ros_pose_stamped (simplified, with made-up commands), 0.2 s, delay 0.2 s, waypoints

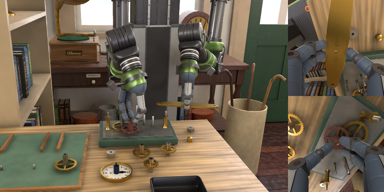R 446 -292 82, -6 -2 -100, -94 -33 7, 12, tips 0 -15 146, 12 14 147, -12 14 147. L 398 -79 88, -2 2 -100, 88 -47 -3, 32, tips 0 25 146, 12 -24 146, -12 -24 146. Base. Camera 1266 -558 441, -89 33 -32, 34 94 2
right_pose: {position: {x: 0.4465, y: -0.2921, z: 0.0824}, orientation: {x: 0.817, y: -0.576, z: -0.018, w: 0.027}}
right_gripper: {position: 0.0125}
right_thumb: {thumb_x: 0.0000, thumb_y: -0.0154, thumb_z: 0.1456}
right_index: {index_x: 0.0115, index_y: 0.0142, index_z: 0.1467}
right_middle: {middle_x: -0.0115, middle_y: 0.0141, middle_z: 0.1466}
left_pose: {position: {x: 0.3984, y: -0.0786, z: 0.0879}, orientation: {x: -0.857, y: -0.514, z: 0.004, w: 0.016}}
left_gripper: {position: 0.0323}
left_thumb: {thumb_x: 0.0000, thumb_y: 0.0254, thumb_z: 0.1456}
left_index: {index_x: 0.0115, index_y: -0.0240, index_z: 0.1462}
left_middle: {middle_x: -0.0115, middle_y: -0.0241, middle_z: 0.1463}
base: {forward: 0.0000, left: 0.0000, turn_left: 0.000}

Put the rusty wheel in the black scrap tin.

right_pose: {position: {x: 0.4464, y: -0.2931, z: 0.0718}, orientation: {x: 0.817, y: -0.576, z: -0.018, w: 0.027}}
right_gripper: {position: 0.0126}
right_thumb: {thumb_x: 0.0000, thumb_y: -0.0148, thumb_z: 0.1455}
right_index: {index_x: 0.0115, index_y: 0.0140, index_z: 0.1467}
right_middle: {middle_x: -0.0115, middle_y: 0.0136, middle_z: 0.1466}
left_pose: {position: {x: 0.3986, y: -0.0781, z: 0.0895}, orientation: {x: -0.857, y: -0.514, z: 0.004, w: 0.015}}
left_gripper: {position: 0.0174}
left_thumb: {thumb_x: 0.0000, thumb_y: 0.0065, thumb_z: 0.1396}
left_index: {index_x: 0.0115, index_y: -0.0085, index_z: 0.1414}
left_middle: {middle_x: -0.0115, middle_y: -0.0089, middle_z: 0.1419}
base: {forward: -0.0007, left: -0.0004, turn_left: 0.000}
